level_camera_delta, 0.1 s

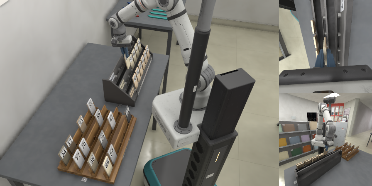R -71 891 1249, 20 98 -5, -95 21 24, 6. Base. Camera 1113, 1 69 72, 100 -1 0

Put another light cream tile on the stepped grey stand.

R502508500500500500494 B500500500
